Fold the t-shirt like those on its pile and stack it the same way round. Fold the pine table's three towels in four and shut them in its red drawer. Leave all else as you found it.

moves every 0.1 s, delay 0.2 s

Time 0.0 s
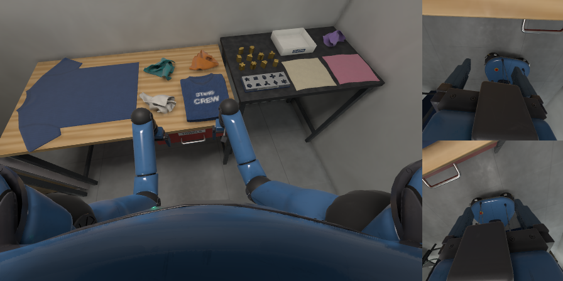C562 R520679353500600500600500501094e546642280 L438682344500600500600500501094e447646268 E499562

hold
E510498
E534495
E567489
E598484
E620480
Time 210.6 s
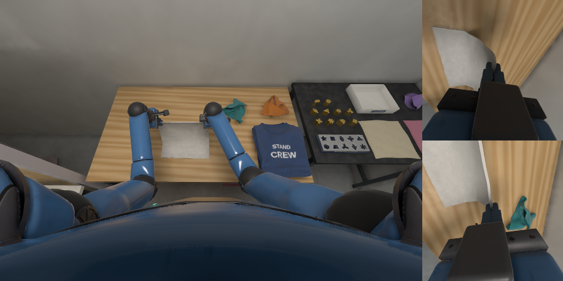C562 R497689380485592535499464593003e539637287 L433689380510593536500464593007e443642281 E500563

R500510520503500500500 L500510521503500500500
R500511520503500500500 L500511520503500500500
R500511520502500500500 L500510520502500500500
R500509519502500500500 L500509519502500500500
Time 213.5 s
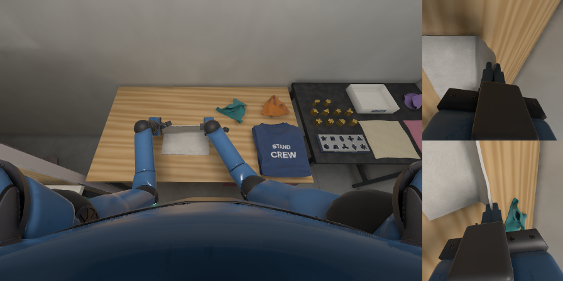C562 R496701380486579560500440580003e542642277 L433701380510580560500440580007e445645269 E500563

R500508487505500500500 L500508487505500500500
R500510487505500500500 L500509487505500500500
R500511487505500500500 L500511487505500500500
R500511488505500500500 L500511487505500500500
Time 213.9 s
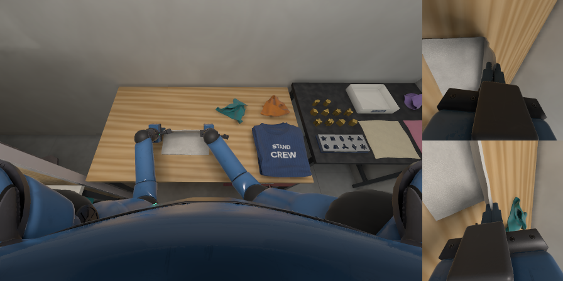C562 R496705375486575565500435576003e545644270 L433705375510576565500435576007e446647260 E500563

R500511488505500500500 L500511488505500500500
R500510488505500500500 L500511488505500500500
R501511488505500500500 L500510488505500500500
R500510488505500500500 L500510488504500500500
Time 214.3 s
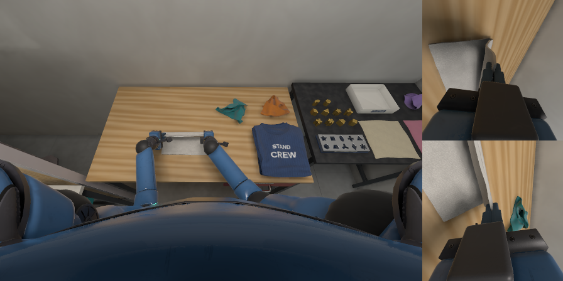C562 R496710370487570570500429571003e547646265 L433710369510570570500429571007e448647254 E500563

R500510487504500500500 L500511487504500500500
R500510488504500500500 L500510488504500501500
R500511489504500500500 L500511488504500501500
R500512489504500500500 L500511489504500500500
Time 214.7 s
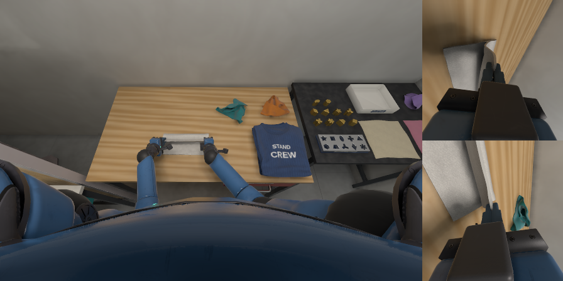C562 R496715364486565575500424565003e548646261 L433715363510565575500425566007e449648249 E500563

R500511489504500500500 L500511489504500500500
R500511489504500500500 L500511489504500500500
R500511489504500500500 L500511489504500500500
R501511489503500500500 L500512489503500500500
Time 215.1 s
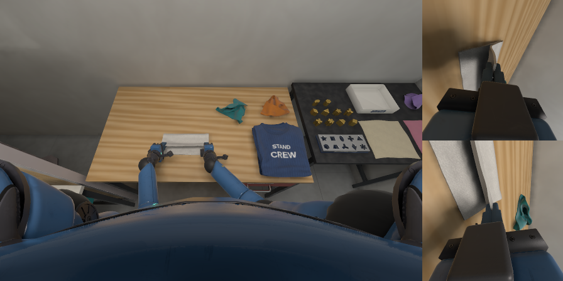C562 R496720359487561578500421561003e549647259 L433720359510561578500421561007e451647246 E500563

R501511490503500500500 L501511490502500500500
R500510491 L501509492502500500500
R500507494501500500500 L500507494502500500500
R500504497501500500500 L499504496
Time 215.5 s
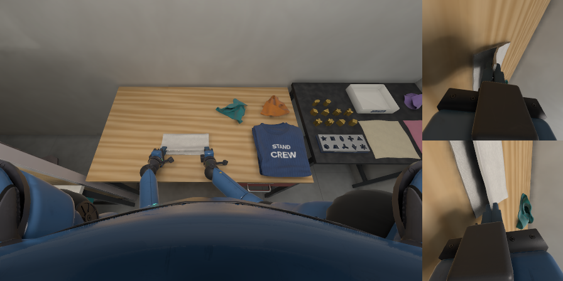C562 R496725355486557581500418558003e549647258 L433725355510558581500419558007e451647244 E500563

R500502498 L500502498
hold
hold
hold
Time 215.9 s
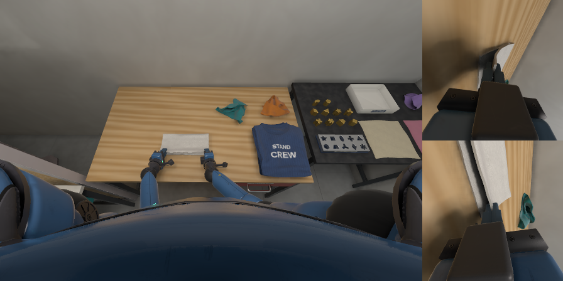C562 R496726354486557581500418557003e549647258 L433726354510557581500418558007e451647244 E500563

R500498501500500500514 L500499501500500500510
R500497502500500500521 L500497501500500500517
R500496503 L500496502
R500495503 L500496502
R501496501
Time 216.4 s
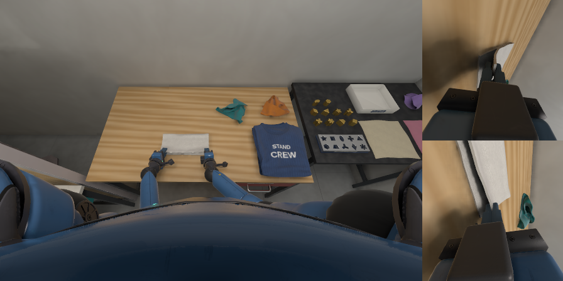C562 R496725354486557581500418557003e549647258 L433725354510557581500418558023e451647244 E500563

R501498499 L500498499
R501499495 L499499494
R502498490 L499499490
R502496486 L499496486
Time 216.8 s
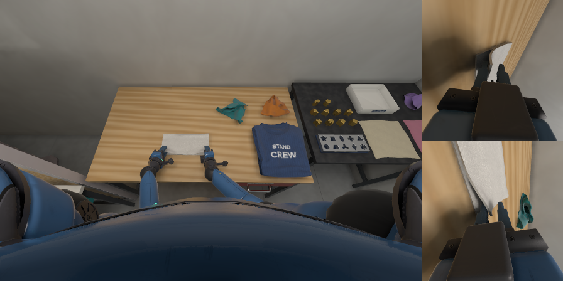C562 R497724355486557581500418557024e550647257 L433724354510557581500418558024e452647243 E500563

R503493484 L498494483
R503489484 L498489484
R502487486 L499487487
R501492493 L499491492
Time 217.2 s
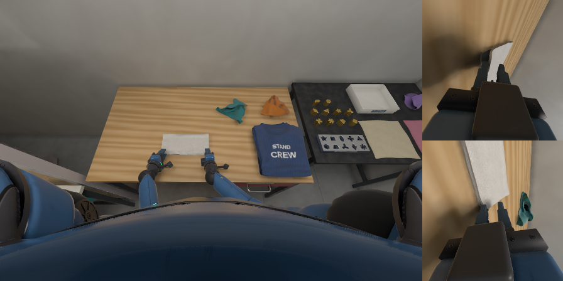C562 R498722348487557581500418557024e555648251 L432722348510557581500418558024e455646237 E500563

hold
R500500501
hold
R500499499
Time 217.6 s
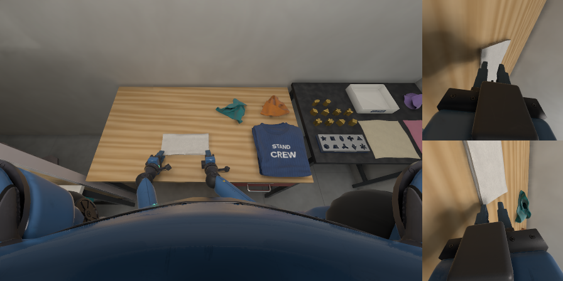C562 R498719346486557581500418557024e557648249 L432719345510557581500418558024e456646235 E500563

R502497497 L502498500499501501500
R505496495499500500500 L505495501497503504503
R509494492497501500500 L508492501495504506500
R512492490497501500503 L510490502494506508505
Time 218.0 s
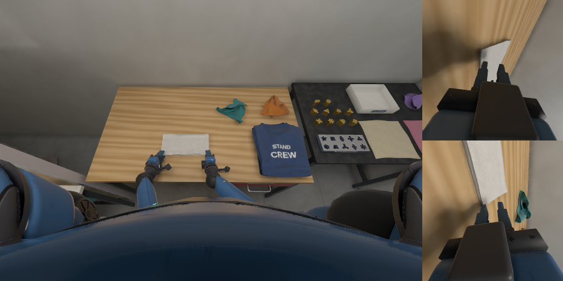C562 R499718345486557581500418558024e558648248 L432719345510559580502419559024e456646234 E500563

R515490489496501499500 L513488503492507510500
R517489488495502499504 L515487504491508511500
R517488488496502500500 L515487504491508511500
R517489489496502500500 L515488504491508511505
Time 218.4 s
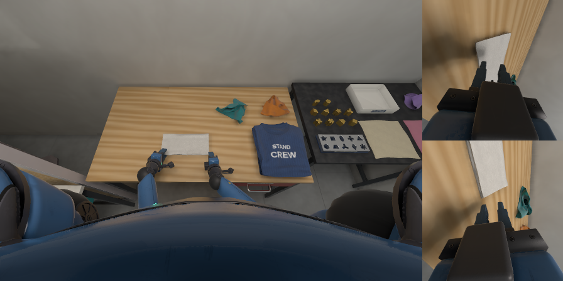C562 R504714340488562578500422562028e564647242 L437714346509568573519427566029e454646232 E500563

R516489491495502500500 L516489505491508512500
R516489493495501499500 L516490506491508512500
R517489495496501499500 L517492506491509511500
R517489498497502499503 L518493506491510510500
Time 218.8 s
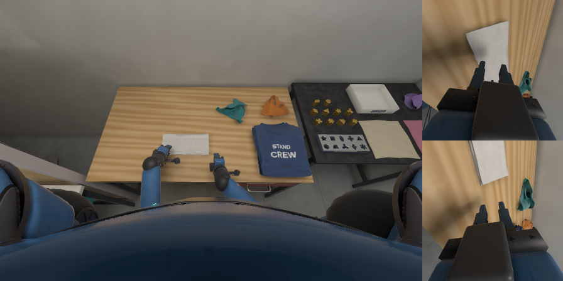C562 R513709335491568573502427569028e569646235 L445708348503580560542444572034e450646235 E500563

R517489499497501499500 L520493507491511508500
R517488500497501499500 L522493508491512507503
R518488500498501498500 L523494509491513507500
R518488500498501498500 L524494510491513507500
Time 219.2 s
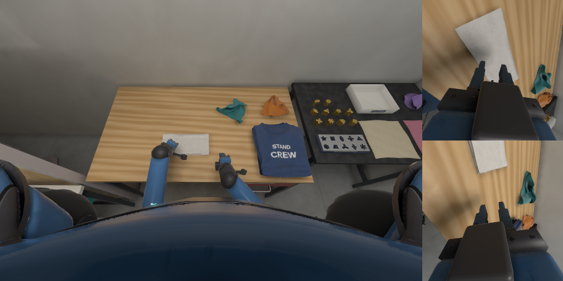C562 R520704334492571570502430572031e571645230 L453706351500587550558459571034e449647244 E500563

R517489501498501498500 L525494511491513507500
R518489501498501498500 L525495511491513506504
R518489500497500498500 L525495511491513506500
R517489500 L525495511492513507500
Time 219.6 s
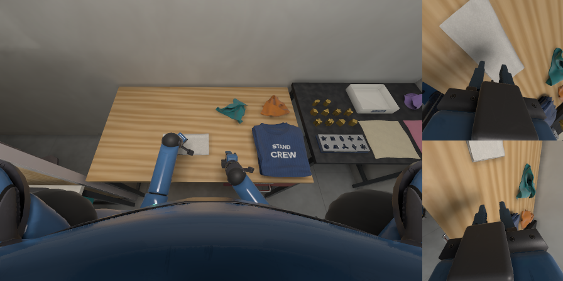C562 R527699334495574567501433574031e570644226 L464703356499593538575476561038e451647257 E500563

R517489500498501499500 L525495510492513507500
R517489500497501498500 L524496509491512506500
R516489501498501498500 L523497509491512506503
R515490501498501498500 L522498508492513507500
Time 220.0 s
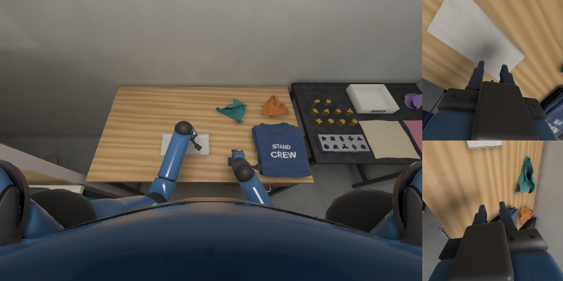C562 R535694334497577564500436577031e567643223 L475701360495596526588492547038e456645270 E500563

R514491500498501499500 L522499507492513506500
R514491500498500499500 L521500505491513504500
R513491500497500499500 L519501504491514503500
R512491500 L519503504491514503500
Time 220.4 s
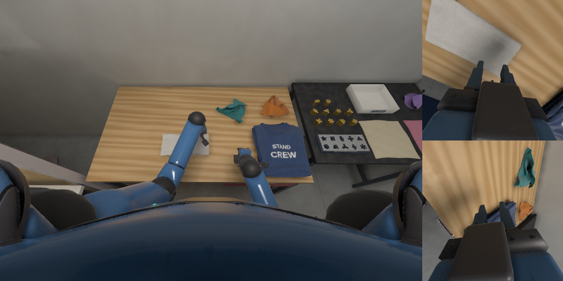C562 R542690334499579562500438579031e565643221 L485701364490598515595506529041e462641282 E500563

R510493500498500500500 L516504503492512502500
R509494500498500500500 L514503502493510501500
R507495501499500500500 L510503501495508501500
R504497500499500500500 L506502501497506501500
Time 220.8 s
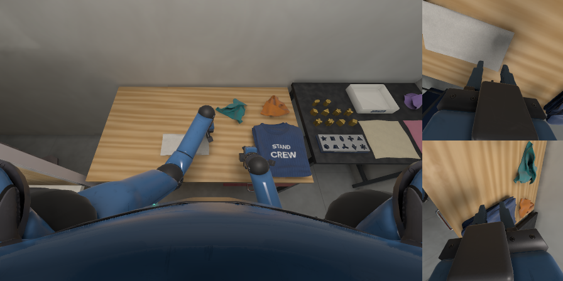C562 R547686335499581559499441581031e562643222 L493702365488599504599512508041e468635291 E500563

R502498500 L503501500
L501499500499501500500
hold
hold
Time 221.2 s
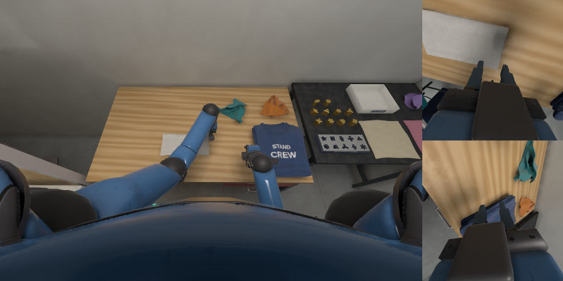C562 R549685335499582558499442582031e561643222 L495703365486599500599514500041e470633294 E500563

L500501500
R500504499e500505500 L500505500e500505499
R500512499e500512500 L500512500e500513499
R500519500e500519500 L500519499e500519499
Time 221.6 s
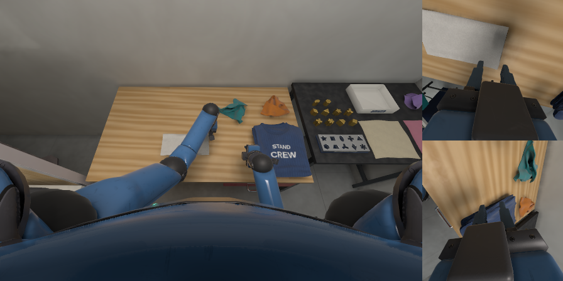C562 R549685335499582558499442582031e561643222 L495703365486599500599514500041e470633294 E500563

R500524500e500521501 L500524500e500521500
R500526500e500521500 L500525500e500521500
R500523500e500520500 L500522500e500520500
R500520500e500520501 L500520500e500520500
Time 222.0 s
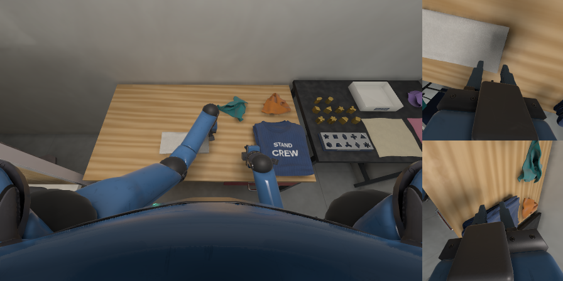C562 R549687335500582558499442582031e561644222 L495704365486599500599514500041e470634294 E500563

R500518500e500520501 L500518500e500520499
R500514500e500520501 L500515500e500521499
R500508500e500515501 L500508499e500515498
hold
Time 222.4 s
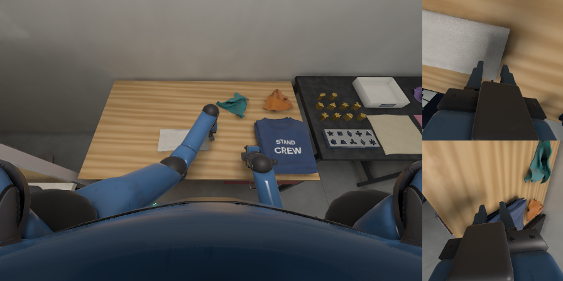C562 R549686335499582558499442582031e561643222 L495704365486599500599514500041e470633294 E500563

hold
hold
R500500499
hold
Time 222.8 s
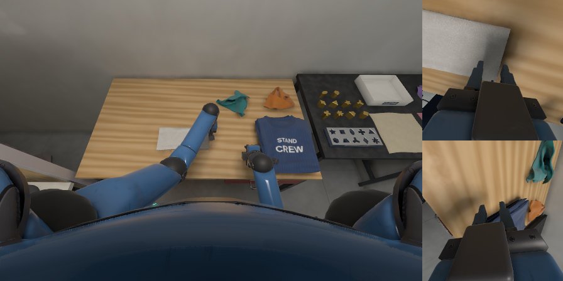C562 R549685335499582558499442582031e561643222 L495703365486599500599514500041e470634294 E500563

L500501500
L501502500
L501504499
L501505499
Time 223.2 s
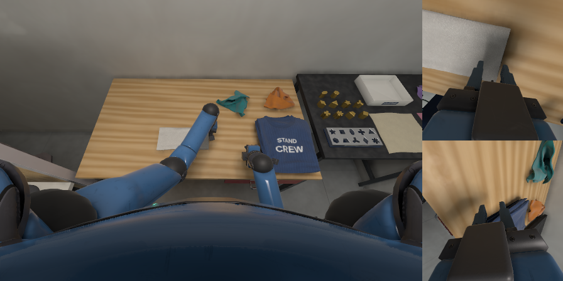C562 R549685335499582558499442582031e561643222 L495703365486599500599514500041e470633294 E500563

L501507499501500499500
L502508499
L501509499500500499500
L500508500
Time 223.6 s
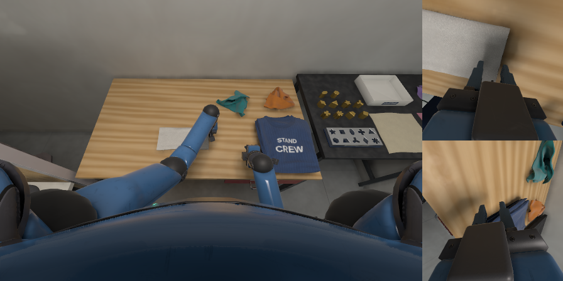C562 R549685335499582558499442582031e561643222 L496706365487599500599513500041e470634293 E500563

L500507500
L500507500
L500506500
L500504500
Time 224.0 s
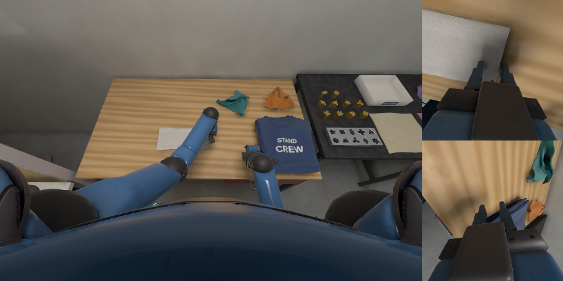C562 R549685335499582558499442582031e561643222 L496709365488599500599512500041e470633294 E500563

hold
hold
hold
hold
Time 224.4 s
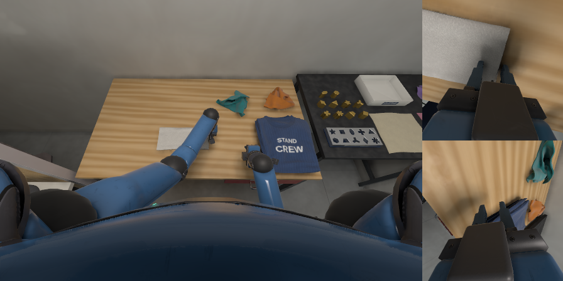C562 R549685335499582558499442582031e561643222 L496711365488599500599512500041e470633295 E500563

L500502499
hold
L499502500500500500489
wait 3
L501502499500500499490
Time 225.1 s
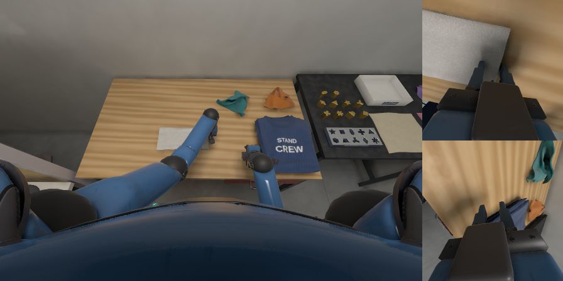C562 R549685335499582558499442582031e561643222 L496711365487599501599513500030e470633295 E500563

L501503499
L500503499499500500497
hold
L501503499500500499490
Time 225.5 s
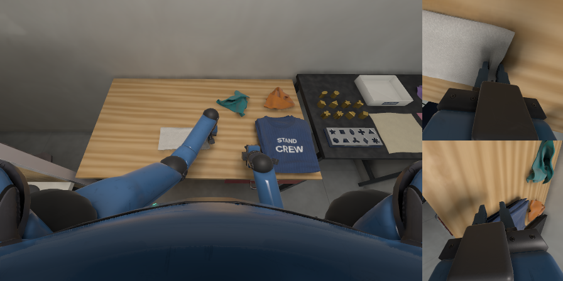C562 R549685335500582558499442582031e561643222 L496711365487599500599513500019e470633295 E500563

hold
L501503499500500499493
L500504499499500500493
L500504499499500500494
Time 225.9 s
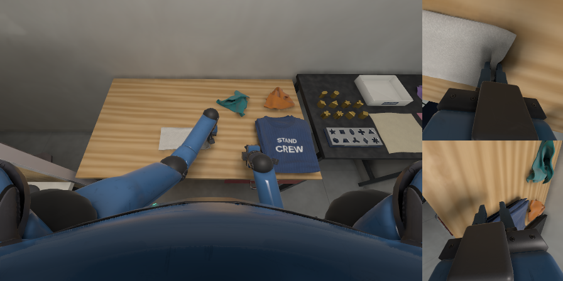C562 R549685335499582558499442582031e561643222 L496711365488599501599512501013e470633295 E500563

L501503499
hold
hold
hold
hold
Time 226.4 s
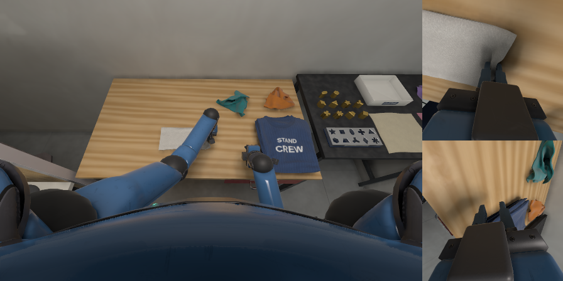C562 R549685335499582558499442582031e561643222 L496711365487599500599513500013e471633295 E500563

L500500499501500498500
L500496499501500496500
L499492499502500495500
L497487500503500494500
L494483499503500493500
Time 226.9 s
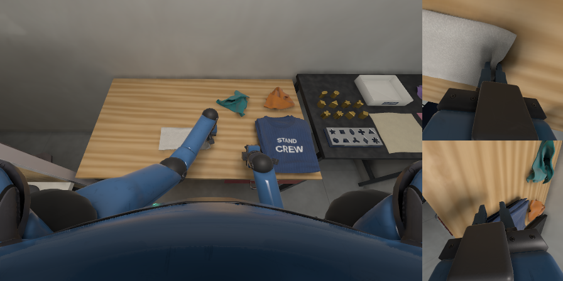C562 R549685334499582558499442582031e561643222 L496709365491600502600509501013e468635292 E500563

L492481499503500493500
L491482500504500493500
L489484500504500493500
L487485500503500493500
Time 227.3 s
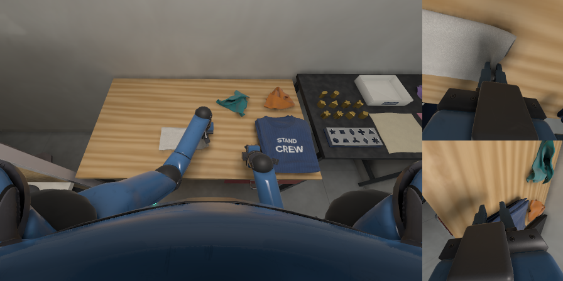C562 R549685335499582558499442582031e561643222 L492701365503600508600497501013e463639285 E500563

L486486500503500493500
L485488500502500494500
L484489500502500494500
L483489500502501494500
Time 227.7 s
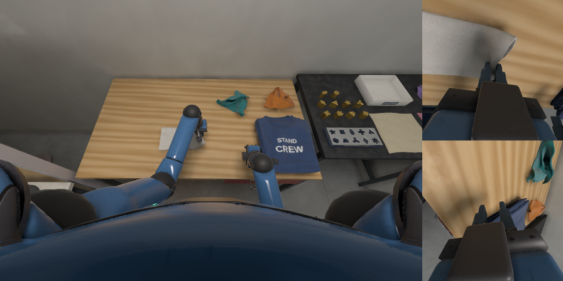C562 R549685335499582558499442582031e561643222 L487695364512599512599488500013e457642280 E500563

L482490500502501494500
L482491500502500494500
L482494499502500494500
L482496500501500494500
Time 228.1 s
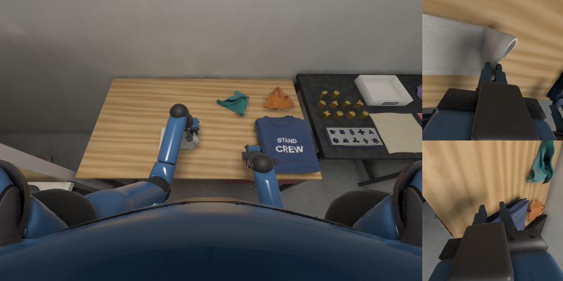C562 R549685335499582558499442582031e561643222 L479690365522596515598478499013e453643277 E500563

L481496500501500494500
L480497499500501494500
L480498499500501494500
L481498500501500495500
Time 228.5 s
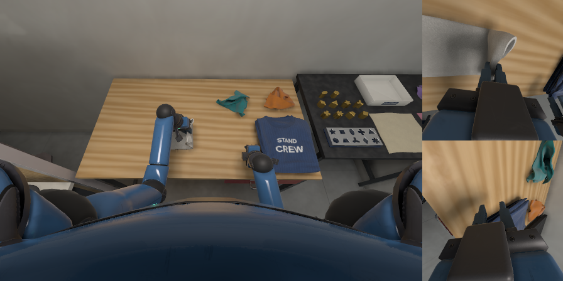C562 R549685335499582558499442582031e561643222 L471688364531594517595469498013e450644275 E500563

L481498500500500495500
L480499500500500494500
L480500500500501494500
L481502499499501494500
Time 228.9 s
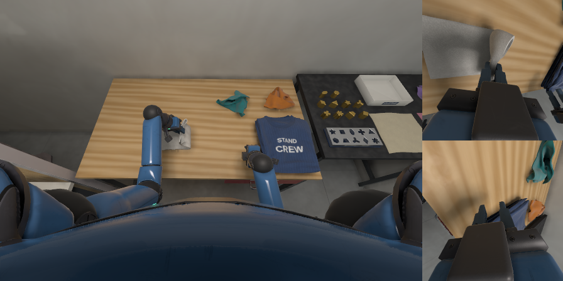C562 R549685335499582558499442582031e561643222 L462688364539591517592461498013e446644276 E500563

L481503500498501494500
L481505500499501494500
L481506500499501494500
L482507499498500494500
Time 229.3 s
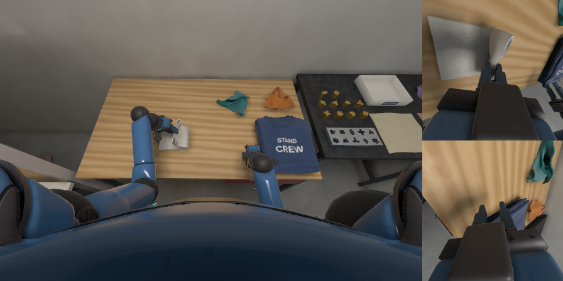C562 R549685335499582558499442582031e561643222 L452689364549586515587451497013e442643278 E500563

L482507500498501494500
L483509500498501494500
L484510500498501493500
L485512499497501493500
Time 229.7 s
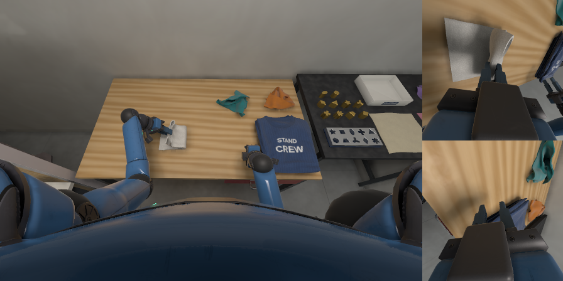C562 R549685335499582558499442582031e561643222 L445692364557582512582443497013e437641283 E500563

L486514500497501494500
L489515500497502493500
L491515500496502492500
L494515500496502493500
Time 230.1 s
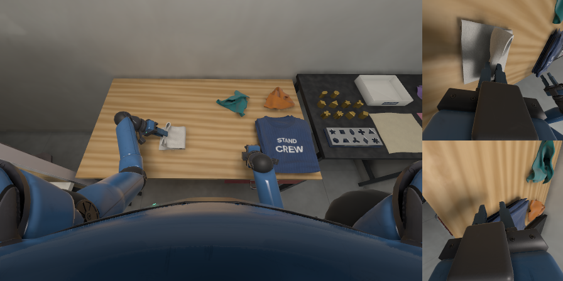C562 R549685335499582558499442582031e561643222 L439698364565575507576434498012e431636290 E500563

L496514500497501494500
L497511500498501496500
L498507500498501498500
L499503500499500499500
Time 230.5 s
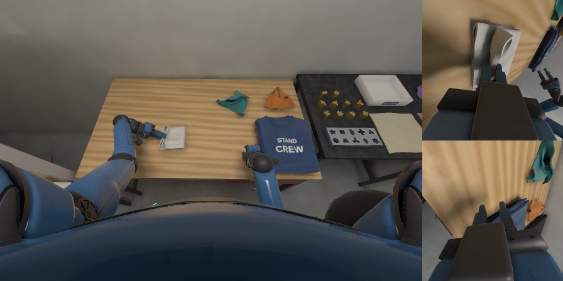C562 R549685334499582558499442582031e561643222 L436705364574567501567426500012e424628300 E500563

hold
L500500499
hold
L500500500500500500515
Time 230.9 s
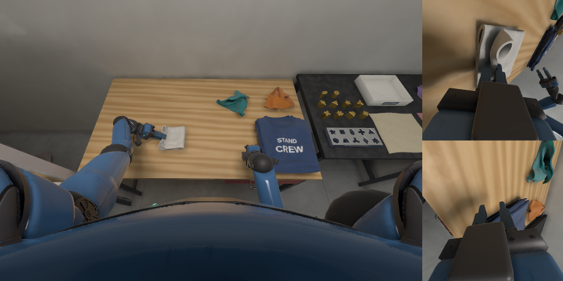C562 R549685335499582558499442582031e561643222 L436706364575566501566425501012e423626302 E500563

L501499500500500500511
L502498500500500500522
L504497499
L504495500
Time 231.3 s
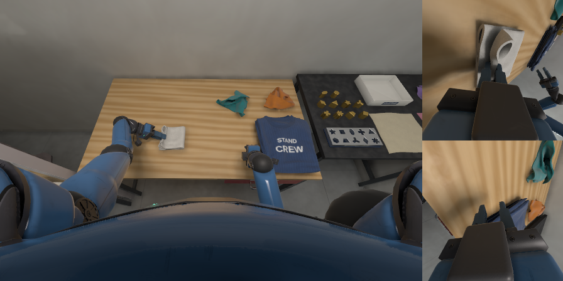C562 R549685335499582558499442582031e561643222 L436706364575566501566425501012e423627301 E500563

L502496500
L499498500
L495499500
L490499499
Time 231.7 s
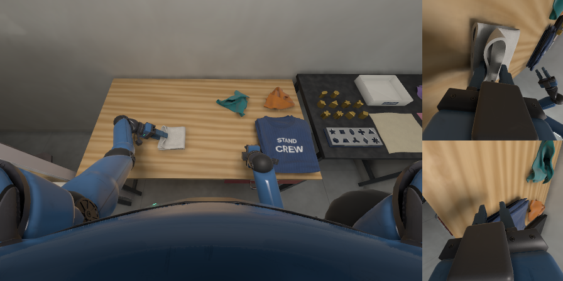C562 R549685335499582558499442582031e561643222 L437704364575567501567425501034e424628300 E500563

L486496498
L484492496
L484487495
L486484495
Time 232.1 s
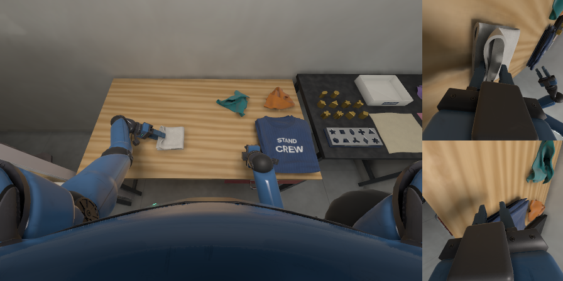C562 R549685334499582558499442582031e561643222 L433703364575566501566425501034e422627300 E500563

L493489497
hold
hold
hold
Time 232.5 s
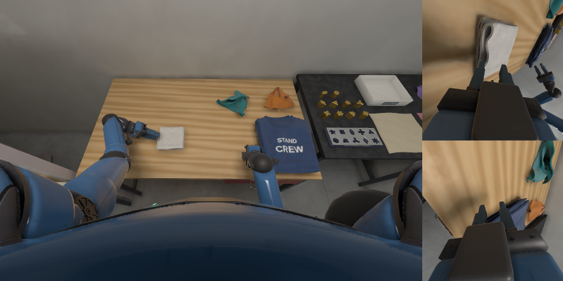C562 R549685335499582558499442582031e561643222 L428698362575567501567425501034e421629298 E500563

L500499500
hold
R500500500499501500500 L500498500
R500500502498503501500 L501497500501501501500
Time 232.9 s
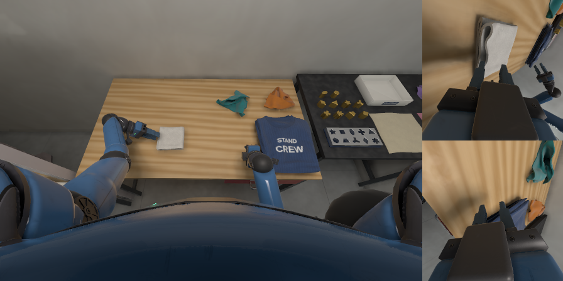C562 R549685335499582558499442582031e561643222 L428698362575566501566425501034e421629297 E500563

R500499504498506503500 L502495501502502503500
R501499505497508505500 L502492501503502505500
R501500506495510505500 L504490501503502506500
R501500507494512506500 L507488502504502507500
